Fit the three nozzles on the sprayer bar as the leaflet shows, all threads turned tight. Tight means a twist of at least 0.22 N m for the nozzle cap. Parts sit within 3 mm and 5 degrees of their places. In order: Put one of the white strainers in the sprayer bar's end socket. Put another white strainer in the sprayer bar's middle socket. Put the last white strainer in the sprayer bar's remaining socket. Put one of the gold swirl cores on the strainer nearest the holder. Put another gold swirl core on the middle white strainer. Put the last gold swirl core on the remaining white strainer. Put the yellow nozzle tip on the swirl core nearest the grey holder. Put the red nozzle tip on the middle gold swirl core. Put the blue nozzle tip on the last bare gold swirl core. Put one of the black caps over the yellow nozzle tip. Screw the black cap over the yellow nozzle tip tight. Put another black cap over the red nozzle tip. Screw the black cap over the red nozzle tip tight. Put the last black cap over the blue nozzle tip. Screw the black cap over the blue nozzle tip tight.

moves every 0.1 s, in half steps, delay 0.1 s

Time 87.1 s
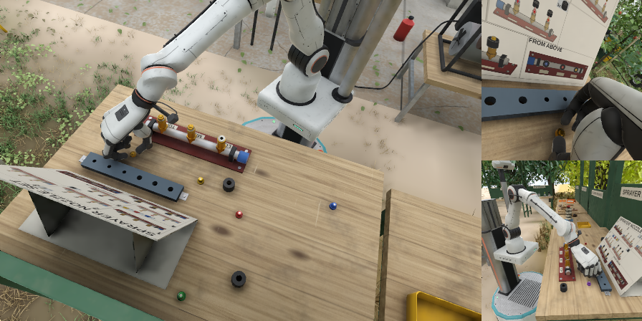C557 R433694373501600500412501452011t525544655i525590656m509562606r486557594l469556585e539586445

hold
Rt500503500i501495500
Ri501495500
Rt500502500i501495500
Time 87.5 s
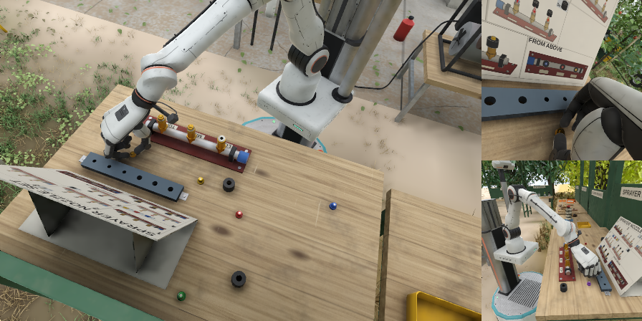C557 R433694373501600500412501452003t525549655i526584657m509562606r486557594l469556585e539586445

Rt500503500i500495500
Rt500500499i500499499m500500499
Rt500501498i500498498m500500496r500500497l501500497
Rt500503498i500496498m500499495r500500496
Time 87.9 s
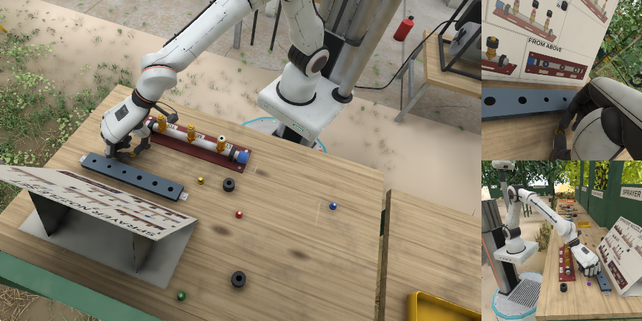C557 R433694373501600500412501452001t524549655i526582657m509562605r486557594l469556585e539586445

Ri500497499m500500495r500500496l501501496
Rm500500496r500500496l500501497
hold
Rm500500498r499501497l500500498
